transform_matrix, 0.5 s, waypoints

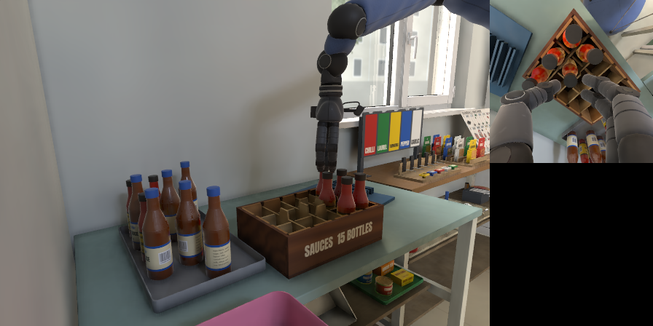R 592 -162 212, 1 4 -100, -41 91 3, 37, tips 0 -31 176, 15 29 178, -15 29 178. Base. Camera 206 560 387, 68 -70 -21, -72 -69 -4
matrix: -0.910 -0.414 0.012 0.592 -0.413 0.910 0.042 -0.162 -0.028 0.034 -0.999 0.212; gripper: 0.037; thumb: 0.000 -0.031 0.176; index: 0.015 0.029 0.178; middle: -0.015 0.029 0.178
base: 0.000 0.000 0.000

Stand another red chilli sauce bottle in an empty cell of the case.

matrix: -0.846 -0.533 0.008 0.638 -0.533 0.846 0.020 -0.079 -0.017 0.013 -1.000 0.249
